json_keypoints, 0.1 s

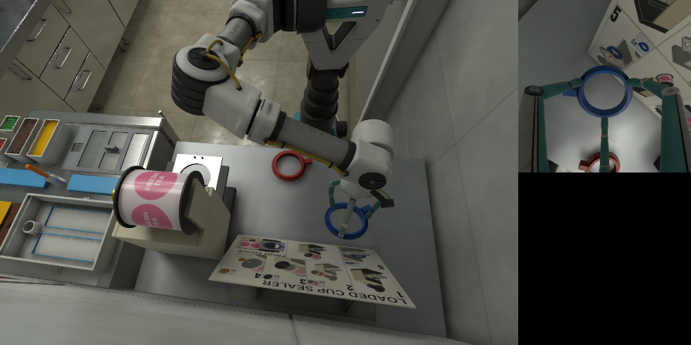R 567 13 107, 28 -1 -96, 9 -100 3, 97, tips 0 -55 199, 47 28 199, -49 28 199. Base. Camera 775 -165 887, -41 -9 -91, -2 100 -9
{"arm": {"points": [534.0, 14.0, 222.1, 562.0, 71.4, 104.8, 572.2, -45.3, 108.7], "thumb": [0.0, -54.6, 199.2], "index": [46.5, 27.7, 199.5], "middle": [-48.6, 28.1, 199.5]}, "base": [0.0, 0.0, 0.000]}

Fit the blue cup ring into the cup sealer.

{"arm": {"points": [498.4, -48.4, 237.0, 532.1, 1.4, 121.2, 551.1, -99.0, 128.9], "thumb": [0.0, -36.6, 197.7], "index": [26.2, 14.8, 197.2], "middle": [-26.2, 11.6, 196.5]}, "base": [0.0, -0.1, 0.000]}
